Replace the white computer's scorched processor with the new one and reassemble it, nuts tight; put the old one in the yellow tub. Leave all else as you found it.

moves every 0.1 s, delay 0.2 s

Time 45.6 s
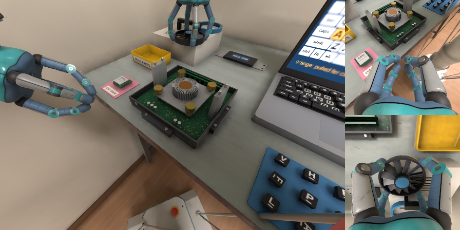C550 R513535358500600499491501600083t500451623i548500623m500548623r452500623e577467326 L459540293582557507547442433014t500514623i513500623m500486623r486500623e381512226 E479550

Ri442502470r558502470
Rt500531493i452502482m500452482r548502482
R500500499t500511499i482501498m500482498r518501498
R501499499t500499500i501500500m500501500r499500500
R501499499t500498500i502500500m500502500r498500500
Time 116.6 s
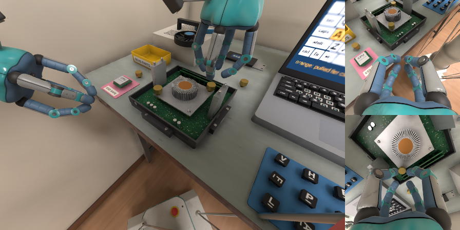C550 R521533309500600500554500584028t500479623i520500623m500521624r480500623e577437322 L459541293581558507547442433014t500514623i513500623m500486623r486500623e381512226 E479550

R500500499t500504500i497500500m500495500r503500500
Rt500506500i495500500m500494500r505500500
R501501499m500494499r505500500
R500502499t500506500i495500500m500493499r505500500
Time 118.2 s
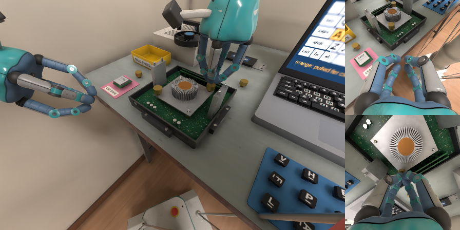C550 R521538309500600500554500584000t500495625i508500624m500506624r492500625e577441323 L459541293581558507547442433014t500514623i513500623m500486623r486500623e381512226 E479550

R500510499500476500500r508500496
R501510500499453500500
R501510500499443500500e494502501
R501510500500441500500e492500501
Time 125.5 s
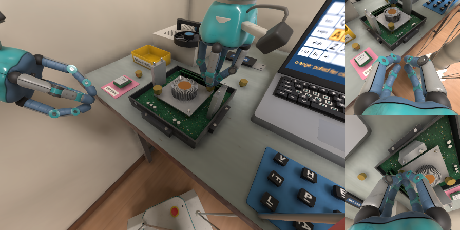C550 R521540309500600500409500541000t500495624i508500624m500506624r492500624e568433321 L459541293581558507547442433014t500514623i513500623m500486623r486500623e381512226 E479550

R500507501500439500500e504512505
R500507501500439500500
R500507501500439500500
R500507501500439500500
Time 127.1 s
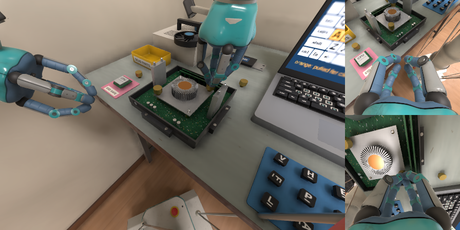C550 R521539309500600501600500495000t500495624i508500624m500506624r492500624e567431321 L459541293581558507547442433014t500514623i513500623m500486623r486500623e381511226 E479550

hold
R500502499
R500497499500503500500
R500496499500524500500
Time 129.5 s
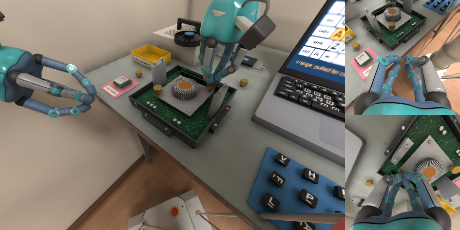C550 R521538308500600500438500579000t500495624i508500624m500506624r492500624e571434322 L459540293581558507547442433014t500514623i513500623m500486623r486500623e381511226 E479550

R500499499500559500500
R500499499500559501500e502502500
R500500500500555501500
R501504499500535500500r506500496
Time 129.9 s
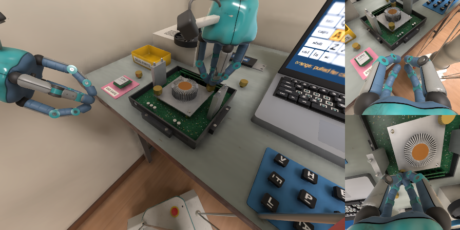C550 R521539308500600500523500597000t500495624i508500624m500506624r492500624e572435322 L459541293581558507547442433014t500514623i513500623m500486623r486500623e381511226 E479550

R500509499500509500500
R500507499500477500500i494500497
R501507499500452500500r507500497e493502501
R501507500500442499500t500505497i493500497e492500501
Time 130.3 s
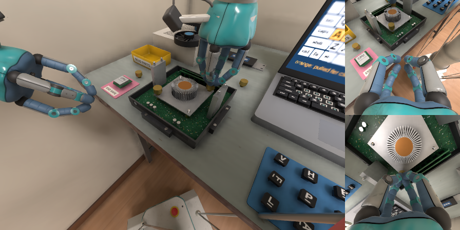C550 R521539309500600500556500583000t500495624i508500624m500506624r492500624e572437323 L459540293581558507547442433014t500514623i513500623m500486623r486500623e381511226 E479550

R501507500500440499500e492502501
R501507500500439500500r508500497e491501500
R501507500500439500500
R501507500500439499500
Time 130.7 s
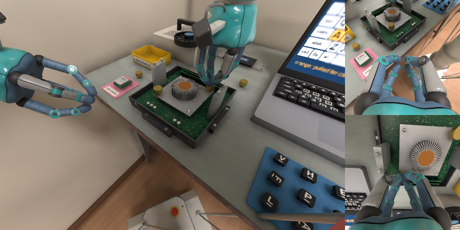C550 R521540309500600500475500597000t500495624i508500624m500506624r492500624e571435322 L459541293581558507547442433014t500514623i513500623m500486623r486500623e381512226 E479550

R501507500500439499500i492500497
R501507500499439499500t500506498r509500497e492501501
R501508500499439500500e491500500
R501508500500439500500
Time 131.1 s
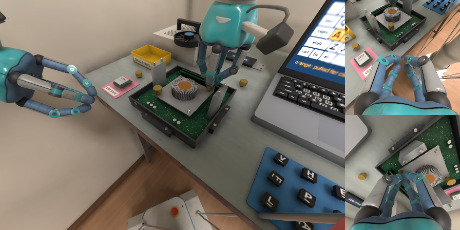C550 R521539309500600500409500541000t500495624i508500624m500506624r492500624e569434322 L459541293581558507547442433014t500514623i513500623m500486623r486500623e381512226 E479550

R500508500500439500500t500506497
R500508500500439499500
R500508500500439500500r508500496e500512504
R500508500499439500500
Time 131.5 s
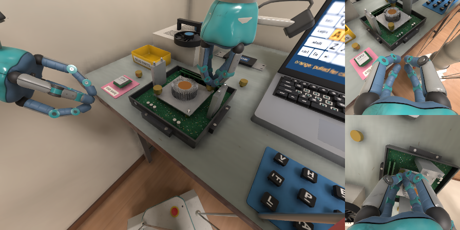C550 R521539309500600500411500454000t500495624i508500624m500506624r492500624e567431321 L459540293581558507547442433014t500514623i513500623m500486623r486500623e381512226 E479550

R500508500499439500500
R500508500500440500500
R500508500500439500500e492502501
R500508500500439500500e491501501
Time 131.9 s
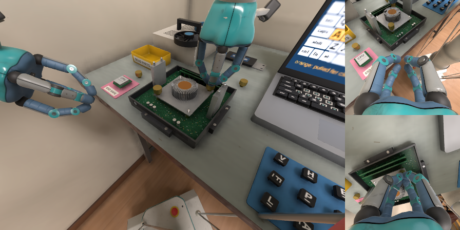C550 R521539309500600500480500402000t500495624i508500624m500506624r492500624e568432321 L459540293581558507547442433014t500514623i513500623m500486623r486500623e381512226 E479550

R500508500500439500500e500510504
R500508500500439500500e504513505
R500508500499439500500e499509503
R500508500499439500500e495505502
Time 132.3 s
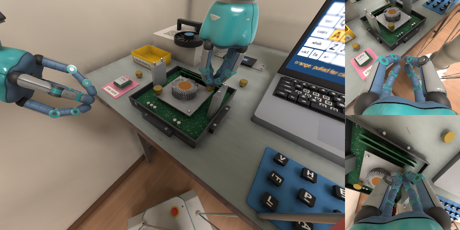C550 R521539309500600501564501423000t500495624i508500624m500506624r492500624e568432321 L459541293581558507547442433014t500514623i513500623m500486623r486500623e381511226 E479550

R500508500500444500500e494503502
R500508500500464500500e493504502
hold
hold
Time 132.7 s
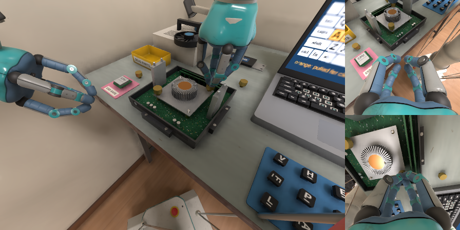C550 R521539309500600501600500495000t500495624i508500624m500506624r492500624e568432321 L459541293581558507547442433014t500514623i513500623m500486623r486500623e381512226 E479550

hold
R500502500
R500497500499503500500
R500496500500523500500
R500497499500545500500i492500496
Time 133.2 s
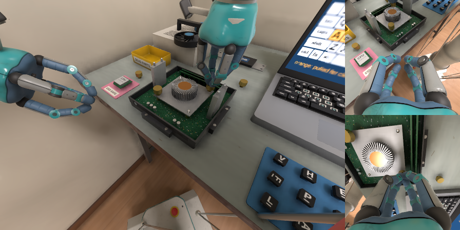C550 R521539309500600500600500499000t500495624i508500624m500506624r492500624e568432321 L459541293581558507547442433014t500514623i513500623m500486623r486500623e381512226 E479550

R501498498500555500500e501501500
R501499500500558500500
R500499500500558500500
R500499499500558500500e500501501
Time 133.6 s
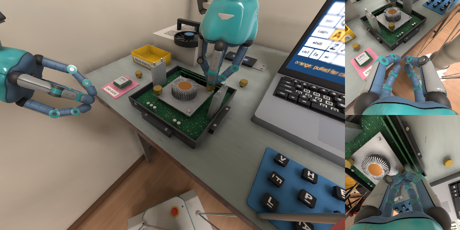C550 R521538308500600500584500446000t500495624i508500624m500506624r492500624e569432321 L459541293581558507547442433014t500514623i513500623m500486623r486500623e381511226 E479550

R500499499500558500500
R500499499500558500500
R500499499500558500500e501501500
R501499499500558500500
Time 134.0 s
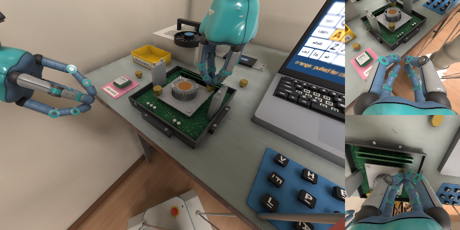C550 R521539308500600500513500401000t500495624i508500624m500506624r492500624e569432321 L459541293581558507547442433014t500514623i513500623m500486623r486500623e381512226 E479550

R500498499500558500500r508500496
R500499500500558500500e501502501
R501499500500558500500i493500496
R500499499500558500500t500505497
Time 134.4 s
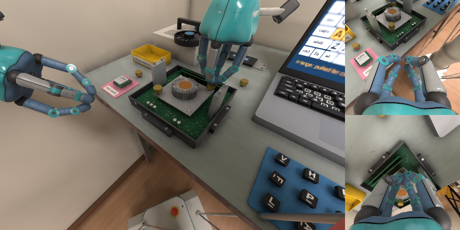C550 R521538308500600500432500427000t500495624i508500624m500506624r492500624e571433321 L459540293581558507547442433014t500514623i513500623m500486623r486500623e381511226 E479550

R500499499500558500500e501502501
R500499499500558500500r507500496
R500499499500558500500e501501501
R501499499500558500500
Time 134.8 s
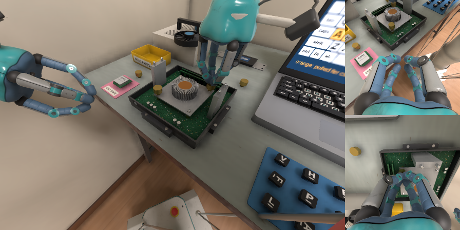C550 R521538308500600500400500505000t500495624i508500624m500506624r492500624e571434321 L459540293581558507547442433014t500514623i513500623m500486623r486500623e381511226 E479550

R501499500500558500500e502502501
R500499499500558501500t500505497
R500498499500558501500e503502500
R500499499500558500500i494500496
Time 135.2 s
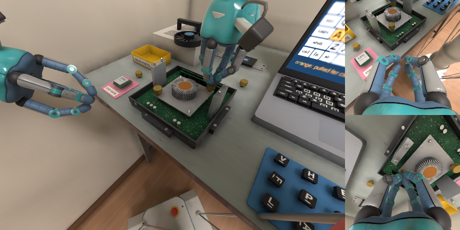C550 R521539308501600500440500580000t500495624i508500624m500506624r492500624e572435322 L459541293581558507547442433014t500514623i513500623m500486623r486500623e381512226 E479550

R500499500500558500500
R500499500500554500500e502502501
R501504499500533500500
R500508499500508500500r506500496
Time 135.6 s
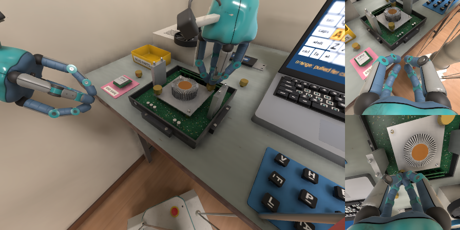C550 R521538309500600500523500597000t500495624i509500624m500506624r492500624e573436322 L459540293581558507547442433014t500514623i513500623m500486623r486500623e381511226 E479550

R500506499500478500500i494500497r506500497
R500506499500454500500i493500497r507500497e494501501
R500506499499443500500e492500500
R500506499499440500500e495501501
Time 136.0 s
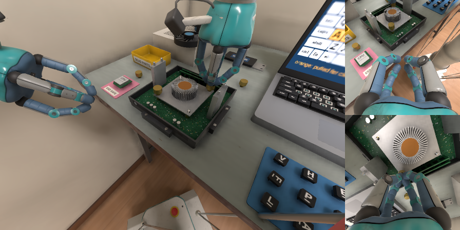C550 R521539309500600500538500593000t500495624i509500623m500506624r492500623e572437323 L459540293581558507547442433014t500514623i513500623m500486623r486500623e381512226 E479550

R501506499500440500500r508500497e495501501
R501506500500441500500i492500497e492501500
R501506500500441500500t500506498e493501500
R501506500500441500500
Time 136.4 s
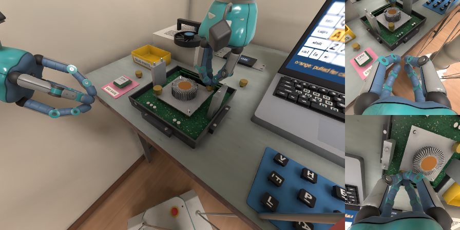C550 R521539309500600500455500589000t500495624i509500623m500506624r492500624e571435322 L459541293581558507547442433014t500514623i513500623m500486623r486500623e381512226 E479550

R501507500500440499500r509500497
R501507500500441499500t500506497
R501507500499441500500e492501500
R501507500499441500500
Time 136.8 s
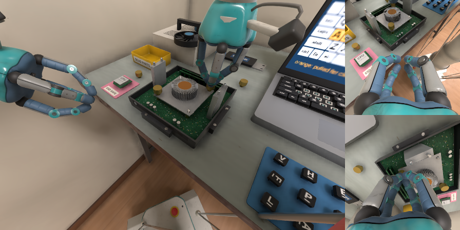C550 R521539309500600501403500522000t500495624i508500624m500506624r492500624e569434322 L459540293581558507547442433014t500514623i513500623m500486623r486500623e381512226 E479550

R501507500500440500500r508500496
R501507500500440500500
R500507500500441500500e492502501
R500507500500441499500e496506503
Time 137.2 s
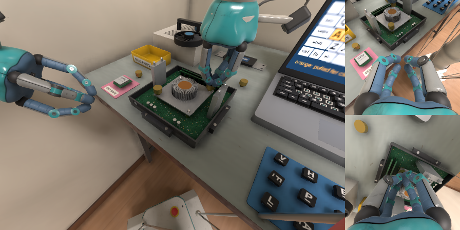C550 R521539309500600500420500440000t500495624i508500624m500506624r492500624e568432321 L459540293581558507547442433014t500514623i513500623m500486623r486500623e381512226 E479550

R500507500500441500500e501512504
R501507500499440500500
R501507500500440500500
R501507500500441500500
